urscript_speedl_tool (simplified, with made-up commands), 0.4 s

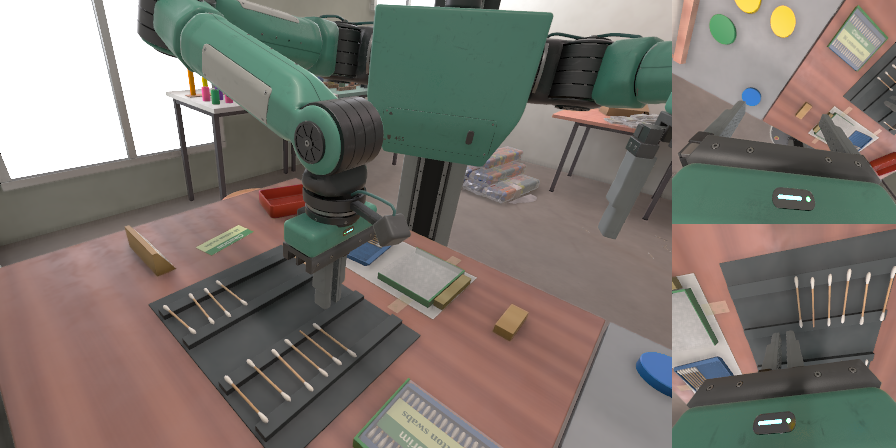R 7 306 361, 0 100 1, -68 0 -74, 9. L 310 139 257, 0 100 0, -94 0 35, 110. Camera 351, 3 49 87, 100 -6 0

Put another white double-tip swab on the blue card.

right: speedl(in_tool([0.037, 0.058, 0.044, 0.00, 0.01, 0.02]), a=5)
right: rq_move(233)
left: speedl(in_tool([0.000, 0.000, 0.000, 0.00, 0.00, 0.00]), a=5)
left: rq_move(0)
